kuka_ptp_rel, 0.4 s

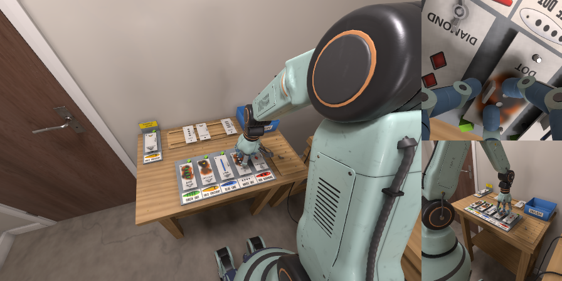R joints 9 15 121 3 35 -101, 380 -62 37, 0 0 -100, 0 100 0, 24, tips 0 -20 147, 18 10 146, -17 10 146. Torso joints 240. Base. Head -16 50. Camera 49 189 621, 62 -18 -77, -28 -96 0

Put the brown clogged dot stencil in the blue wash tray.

PTP_REL {A1 -0.26, A2 0.28, A3 -0.25, A4 -0.47, A5 0.14, A6 0.69}
GRIP(16.2)
SET_thumb({thumb_x 0.0, thumb_y 4.7, thumb_z 0.1})
SET_index({index_x -4.2, index_y -2.2, index_z -0.1})
SET_middle({middle_x 4.3, middle_y -2.2, middle_z -0.1})
